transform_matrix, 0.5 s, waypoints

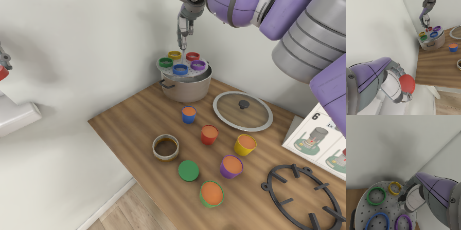R 722 -11 1075, -1 0 -100, 99 16 -1, 15, tips 16 31 124, 24 61 125, 6 63 125, -10 43 56. L 371 339 1151, 0 0 -100, -100 9 0, 52, tips 16 -14 124, 24 -81 125, 6 -81 126, -10 -43 56. Base. Head 3 47. Camera 179 3 1270, 68 3 -73, 5 -100 0
right matrix: -0.155 0.988 -0.006 0.722 0.988 0.155 0.003 -0.011 0.004 -0.006 -1.000 1.075; gripper: 0.015; thumb: 0.016 0.031 0.124; index: 0.024 0.061 0.125; middle: 0.006 0.063 0.125; ring: -0.010 0.043 0.056
left matrix: -0.086 -0.996 0.000 0.371 -0.996 0.086 0.001 0.339 -0.001 0.000 -1.000 1.151; gripper: 0.052; thumb: 0.016 -0.014 0.124; index: 0.024 -0.081 0.125; middle: 0.006 -0.081 0.126; ring: -0.010 -0.043 0.056
base: 0.000 0.000 0.000
head: 0.045 0.825

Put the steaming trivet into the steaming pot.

right matrix: -0.151 0.989 0.002 0.746 0.989 0.151 0.004 -0.031 0.003 0.002 -1.000 1.077; gripper: 0.000; thumb: 0.016 0.049 0.117; index: 0.022 0.052 0.122; middle: 0.006 0.053 0.121; ring: -0.010 0.042 0.057
left matrix: -0.086 -0.996 0.000 0.371 -0.996 0.086 0.000 0.339 0.000 0.000 -1.000 1.151; gripper: 0.037; thumb: 0.018 -0.051 0.113; index: 0.021 -0.062 0.122; middle: 0.006 -0.063 0.121
